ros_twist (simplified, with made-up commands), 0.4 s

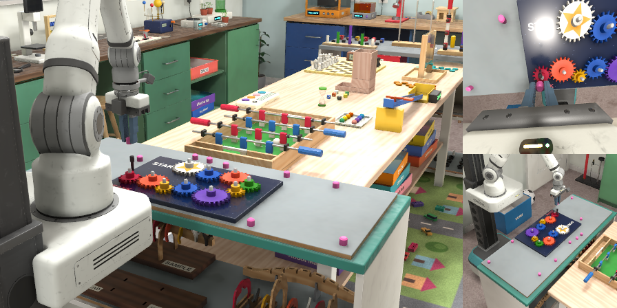R 478 203 145, 1 1 -100, 0 -100 -1, 17. Base. Camera -703 -770 637, 82 46 -34, 49 -87 0

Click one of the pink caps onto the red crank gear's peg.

twist: {linear: {x: -0.025, y: -0.009, z: -0.126}, angular: {x: 0.00, y: 0.00, z: 0.00}}
gripper: {position: 0.000}
cmd_vel: {linear: {x: 0.000, y: 0.000}, angular: {z: 0.000}}
